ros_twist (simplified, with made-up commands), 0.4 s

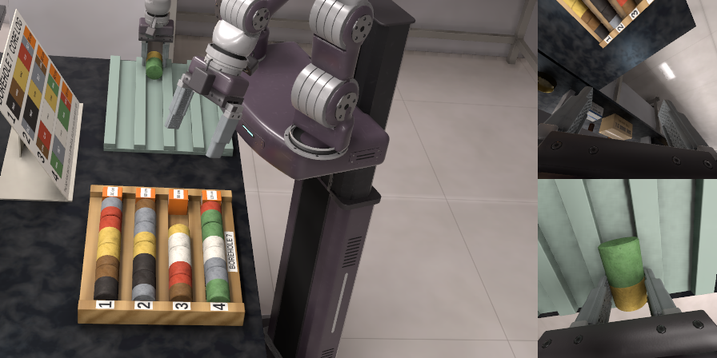R 82 -647 890, 0 0 -100, 94 -34 0, 47. L 378 296 1295, 37 13 -92, -32 95 0, 94. Base. Camera 884 1377 2080, -42 -69 -58, -89 44 13

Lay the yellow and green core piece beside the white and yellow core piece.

right_twist: {linear: {x: 0.002, y: 0.000, z: 0.053}, angular: {x: 0.00, y: 0.00, z: 0.00}}
right_gripper: {position: 0.033}
left_twist: {linear: {x: 0.000, y: 0.000, z: 0.000}, angular: {x: 0.00, y: 0.00, z: 0.00}}
left_gripper: {position: 0.094}
cmd_vel: {linear: {x: 0.000, y: 0.000}, angular: {z: 0.000}}
